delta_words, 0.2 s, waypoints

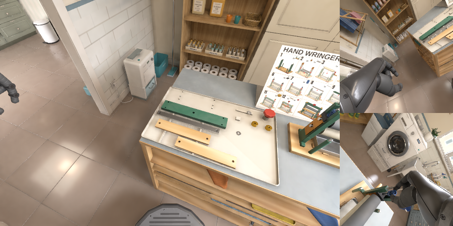R 819 359 220, -3 97 -25, 99 -1 -15, 5, tips 16 32 124, 16 58 126, 7 45 63, -10 43 56, -22 42 51. L -404 275 256, 0 100 0, -34 0 -94, 11, tips 15 -28 124, 15 -66 125, 6 -43 74, -10 -40 66, -22 -39 60. Base. Head 0 50. Camera 1438, 0 77 64, 100 0 0

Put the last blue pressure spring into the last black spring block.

R left 2 away 1 close 5t501510497i501491497m500499500r500500500l501499501 L right 0 close 1t500500500i500500500m500500500r500500500l500500500 B500500500
